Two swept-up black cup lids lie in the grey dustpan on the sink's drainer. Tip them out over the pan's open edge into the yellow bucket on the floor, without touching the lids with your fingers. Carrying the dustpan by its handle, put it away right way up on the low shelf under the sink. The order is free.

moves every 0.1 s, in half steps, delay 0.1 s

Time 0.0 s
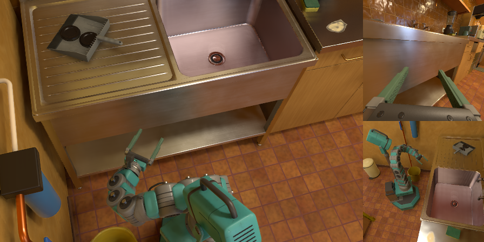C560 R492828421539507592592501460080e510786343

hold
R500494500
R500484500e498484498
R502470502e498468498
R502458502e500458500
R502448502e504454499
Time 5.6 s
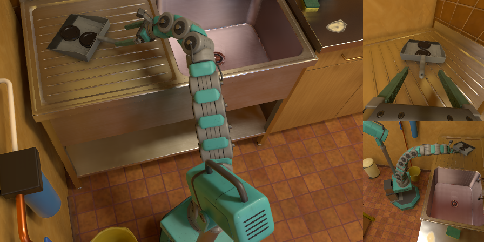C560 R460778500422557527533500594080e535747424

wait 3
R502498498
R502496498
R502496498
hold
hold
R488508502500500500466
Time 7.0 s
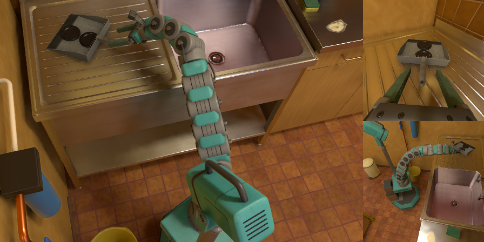C560 R451785502422557526532500595062e529751428

R456532514
R461528511
R471520508
R479514507
R488506504
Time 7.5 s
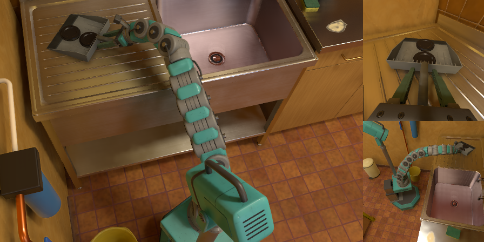C560 R438795506423558526532501595046e520758433

hold
hold
R500498500500500500460
R500498500500500500460
R502498500500500500460
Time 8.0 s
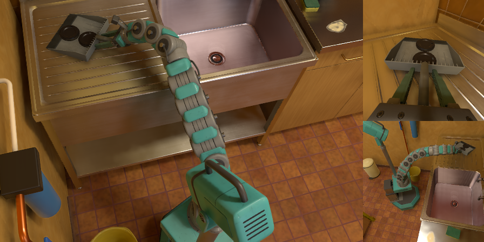C560 R436796507423558526532501595046e519759434

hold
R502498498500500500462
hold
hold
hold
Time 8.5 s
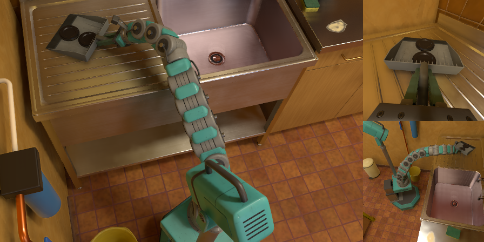C560 R437796507423558527533500595018e519759434

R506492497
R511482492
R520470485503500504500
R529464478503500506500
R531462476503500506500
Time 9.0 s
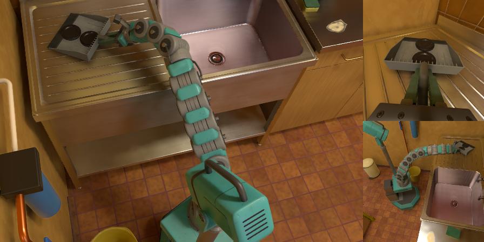C560 R440792504422557527533500595018e521757432

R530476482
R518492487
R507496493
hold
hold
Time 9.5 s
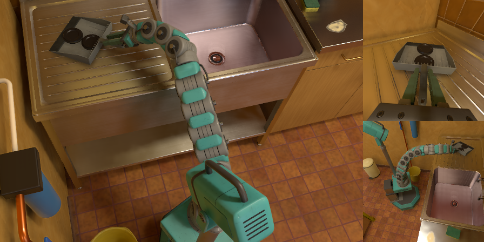C560 R445787501421555527533500595023e525752426

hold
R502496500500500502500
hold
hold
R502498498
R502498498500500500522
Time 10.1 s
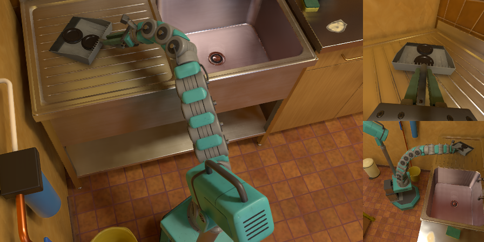C560 R445787501421555527533500595018e525752426

hold
hold
hold
hold
hold
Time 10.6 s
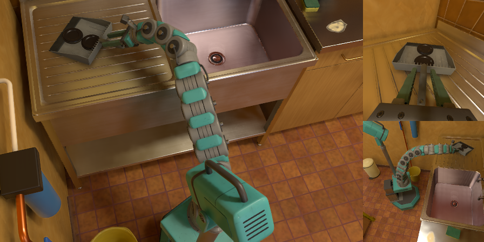C560 R445787501421555527533500595040e525752426

R500500500
R494508503
R489518506500500498500
R485524506
R483526506500502498500
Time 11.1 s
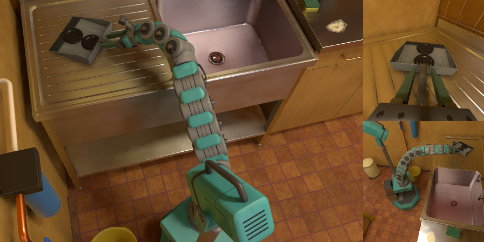C560 R443790502421556527533500595040e524754427

R485524506498502498500
R489518506
R495510505500500498500
hold
hold
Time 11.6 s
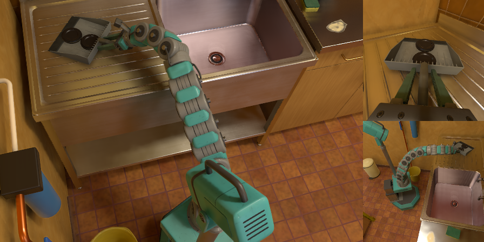C560 R439795503423557527533500594040e520756429

R500498498500500502460
hold
R502498500
hold
hold
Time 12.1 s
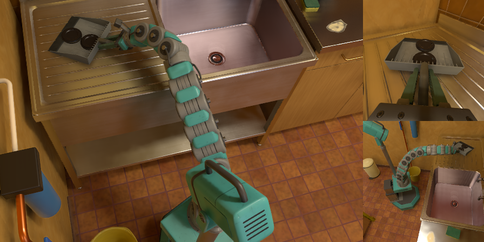C560 R439795503422557527533501594021e520756429

hold
R504496497
R511488492
R520478485500500502500
R528468480503500504500
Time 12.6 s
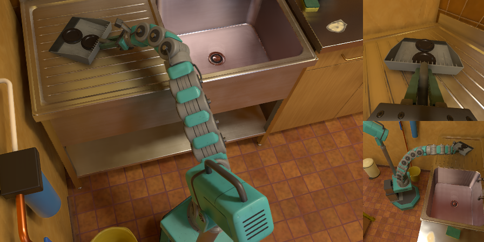C560 R440794502423557527533500594018e521756428

R531462477503500506500
R529466480
R522478485501500504500
R511490492
hold
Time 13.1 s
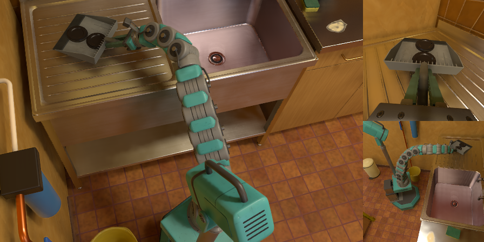C560 R447787498421554528533500594018e526751422

hold
R507492481502498502500
R513486460503494504500
R519476433503490504500e526476456
R526474414500486502500e534472443
